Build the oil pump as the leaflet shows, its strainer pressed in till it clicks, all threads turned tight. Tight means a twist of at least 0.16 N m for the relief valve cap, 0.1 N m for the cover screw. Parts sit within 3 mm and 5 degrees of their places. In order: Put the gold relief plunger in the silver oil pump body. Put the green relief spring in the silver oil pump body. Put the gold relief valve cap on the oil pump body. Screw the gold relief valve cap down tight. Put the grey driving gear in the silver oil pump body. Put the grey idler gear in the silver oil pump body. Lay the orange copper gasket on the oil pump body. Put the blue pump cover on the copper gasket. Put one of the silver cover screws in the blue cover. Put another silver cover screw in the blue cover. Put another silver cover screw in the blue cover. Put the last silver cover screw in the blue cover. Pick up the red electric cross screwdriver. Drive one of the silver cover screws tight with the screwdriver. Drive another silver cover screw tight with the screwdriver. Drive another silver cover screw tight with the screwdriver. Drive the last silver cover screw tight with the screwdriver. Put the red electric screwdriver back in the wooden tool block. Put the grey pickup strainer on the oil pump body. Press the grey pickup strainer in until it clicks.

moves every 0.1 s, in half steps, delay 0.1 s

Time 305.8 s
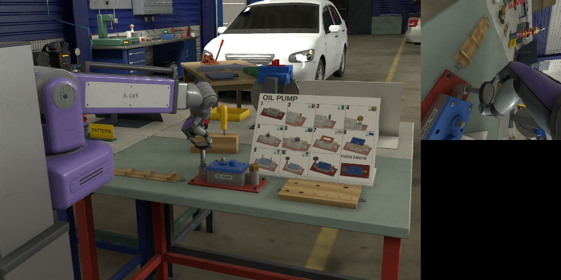C515 R490603633538585536423508564026t515513622i515575623m507533570r492529565l483531556e476552583

hold
R498500499t501511498i501486498
Rt499500500i500499500r500500501
Rt500499500i500501500r500500501
Rr500500499
Rt500499500i501500500r500500499
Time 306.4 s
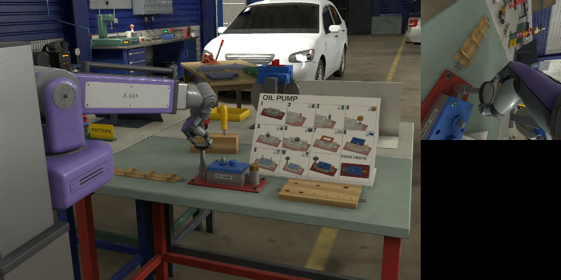C515 R490604633538585536423508564028t515511623i515577623m507533570r492529566l483531556e476553583

Rt500499500
Rt500495500i500505500m500500501r500500501
R501500498t500493499i500510499m500501508r500500504l499500502
Rt500491499i500511499m500502509r500499506l499500509
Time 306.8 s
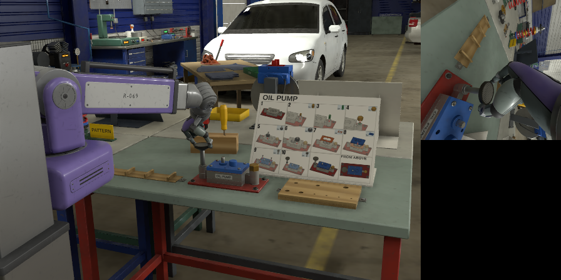C515 R490604633538585536423508564031t515510623i516579623m507533570r492529565l483531557e476553583

Rt500495499m500502509r499502508l500500510
R500496500499500502500t500499500m499503508r499502508l500501509
R500484500498502506500t500502500m499502507r499501503l500500505
R503470499498506513500t500503500m500502506r500501503l500500504
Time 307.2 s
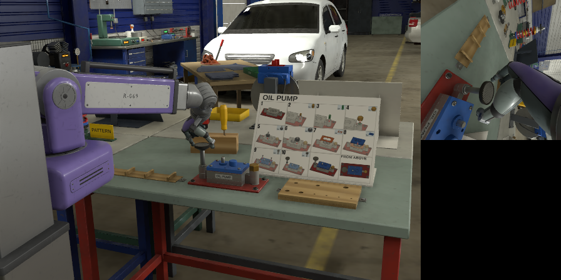C515 R490604633538585535423508564045t515502622i516589622m507535580r492530574l483531566e477553583

R506468499496508524500t500503500r500501502l500501502
R507476500496510531500l500501502
R507484500495512535500m500500501l500501502
R507488500495514535500
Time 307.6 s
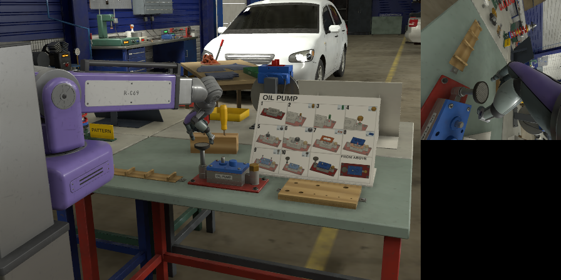C515 R490599633528591532426499567043t515505622i516589622m507537586r492531578l482532569e481549584

R508488498495514535500
R508490498495512535500
R508492498494512537500
R508494498494512537500
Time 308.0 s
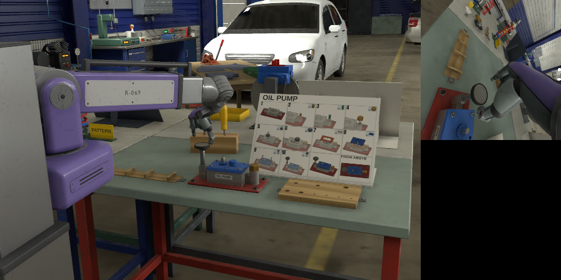C515 R491597633509596527434485574042t515506622i516589622m507536587r492531578l482532570e489549585

R507494500495514535500
R506494499495514535500
R507494497495512533500
R506494499496510531500
